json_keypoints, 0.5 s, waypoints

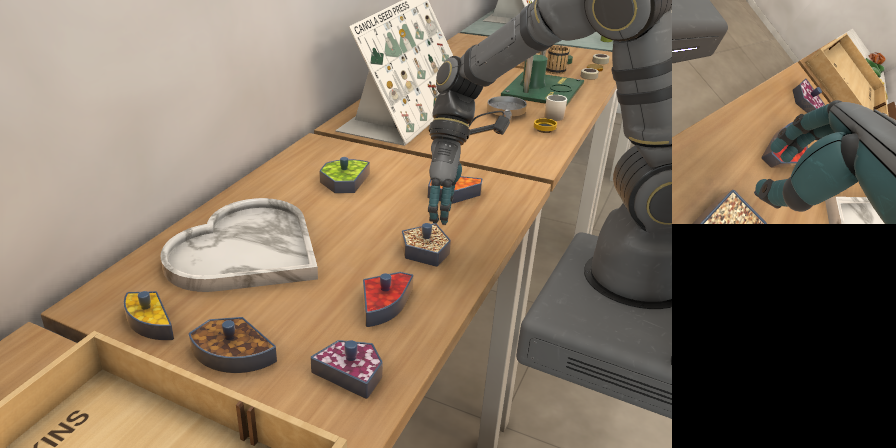R 361 40 913, 0 0 -100, -16 99 0, 28, tips 13 19 104, 20 59 105, 5 60 105. Base. Camera -15 944 1467, 47 -72 -51, -85 -53 -2
{"arm": {"points": [361.4, 39.7, 1032.8, 364.9, 16.0, 912.8, 357.4, 63.2, 912.7], "thumb": [12.7, 19.2, 104.3], "index": [19.9, 59.2, 105.2], "middle": [5.2, 59.8, 104.9]}, "base": [0.0, 0.0, 0.000]}

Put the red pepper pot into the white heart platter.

{"arm": {"points": [361.7, 40.0, 1032.6, 365.3, 16.2, 912.6, 357.7, 63.8, 912.6], "thumb": [12.8, 18.8, 104.3], "index": [19.9, 59.4, 104.9], "middle": [5.2, 60.0, 105.0]}, "base": [52.4, 100.5, 0.000]}
